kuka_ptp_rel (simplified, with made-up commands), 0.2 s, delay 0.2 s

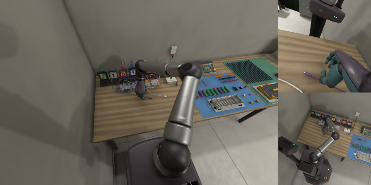R joints 30 71 58 75 -39 95 -121, 498 -4 65, -5 -23 -97, -90 42 -5, 12, tips 17 28 106, 17 66 108, 7 44 74, -10 40 66, -21 39 59. Torso joints 682. Base. Camera 17 138 760, 60 -12 -79, -19 -98 0

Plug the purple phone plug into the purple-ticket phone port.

PTP_REL {A1 -0.91, A2 0.90, A3 -0.83, A4 -1.95, A5 -0.50, A6 1.15, A7 -0.91}
GRIP(12.0)
